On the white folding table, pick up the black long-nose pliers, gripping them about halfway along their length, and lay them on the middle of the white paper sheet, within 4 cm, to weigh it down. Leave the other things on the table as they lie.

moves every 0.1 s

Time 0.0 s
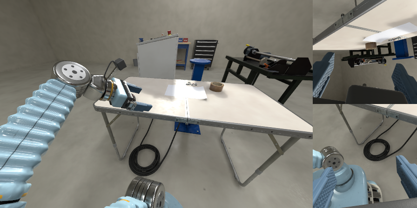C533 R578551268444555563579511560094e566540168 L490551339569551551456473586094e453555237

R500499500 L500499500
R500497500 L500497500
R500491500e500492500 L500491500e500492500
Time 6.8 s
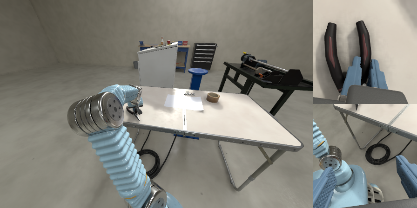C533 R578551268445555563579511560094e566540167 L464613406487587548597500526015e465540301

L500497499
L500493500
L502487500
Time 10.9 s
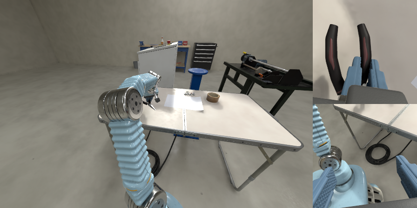C533 R577551268445555563579511560094e566540167 L488599416483587547594500534015e476540311

hold
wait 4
L499496498
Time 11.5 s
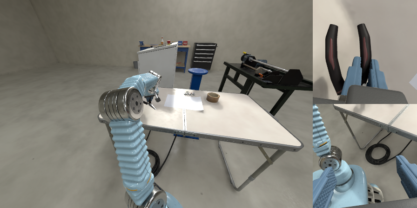C533 R577551268445555563579511560094e566540167 L488599416483587547594500534015e477540312

hold
hold
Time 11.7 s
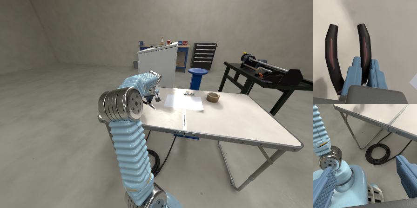C533 R577551268445555563579511560094e566540167 L488598416483587547594500534015e476540312

hold
L506496501500501500500
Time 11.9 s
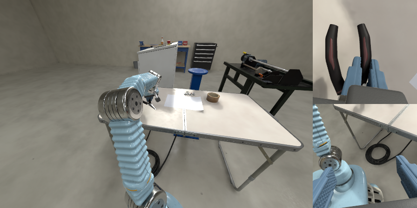C533 R577551268445555563579511560094e566540167 L488598416483587547594500534015e476540312

L514495504500503500500
L527494508500506500500
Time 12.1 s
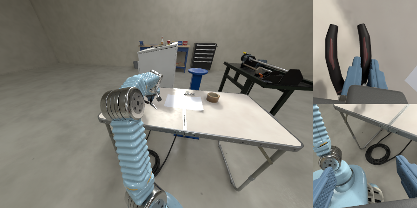C533 R577551268445555563579511560094e566540167 L491598417484587547595500532015e478540312

L537494512501509500500
L548492515501512500500
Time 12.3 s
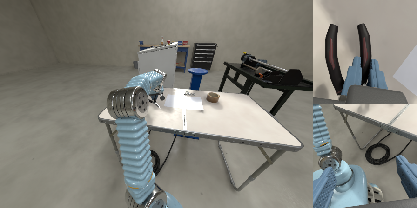C533 R577551268445555563579511560094e566540167 L498597419487587548596500527015e481541315

L554492516501516500500
L556494516500518500500
